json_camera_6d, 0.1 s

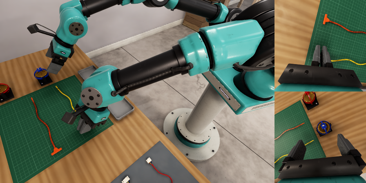R -349 -119 616, -64 67 38, -39 -71 59, 94. L -177 120 503, -48 79 39, -70 -61 37, 6. Camera 1351, 6 -66 -75
{"right": {"position": [-0.349, -0.119, 0.616], "rotation": [-0.665, -0.228, -0.712, -0.390, -0.707, 0.590], "gripper": 0.094}, "left": {"position": [-0.177, 0.120, 0.503], "rotation": [-0.531, 0.102, -0.841, -0.702, -0.609, 0.369], "gripper": 0.006}}

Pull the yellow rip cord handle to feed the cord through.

{"right": {"position": [-0.349, -0.120, 0.616], "rotation": [-0.665, -0.228, -0.711, -0.390, -0.707, 0.590], "gripper": 0.094}, "left": {"position": [-0.187, 0.112, 0.493], "rotation": [-0.520, 0.117, -0.846, -0.681, -0.655, 0.328], "gripper": 0.000}}
